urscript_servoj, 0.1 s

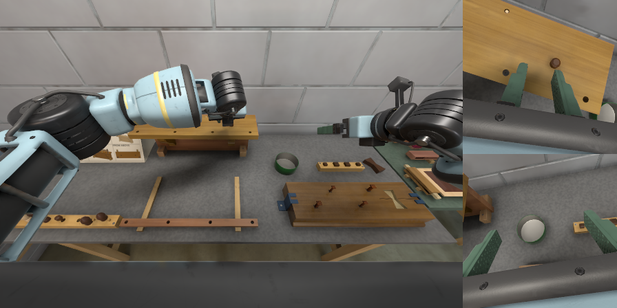R joints 69 68 -39 129 -127 77 48, 506 -323 1115, 74 6 -67, 8 -100 0, 110. L joints 109 12 -89 86 -128 85 82, 614 22 1078, 64 8 -77, 13 -99 0, 33. Torso joints 478. Base. Head 0 47. Camera 143 -1 1399, 68 0 -73, 0 -100 0
servoj([1.1972, 1.1917, -0.6805, 2.2578, -2.2181, 1.3479, 0.8375]) # right
rq_move(0) # right
servoj([1.8947, 0.2097, -1.5602, 1.4950, -2.2292, 1.4855, 1.4343]) # left
rq_move(178) # left
set_torso([0.478])
set_base([0.000, 0.000, 0.0000])
set_head([0.0003, 0.8199])

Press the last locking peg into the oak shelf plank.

servoj([1.1973, 1.1917, -0.6807, 2.2583, -2.2186, 1.3490, 0.8381]) # right
servoj([1.8816, 0.3627, -1.5652, 1.7026, -2.2521, 1.5119, 1.4831]) # left
set_base([0.000, 0.000, -0.0002])
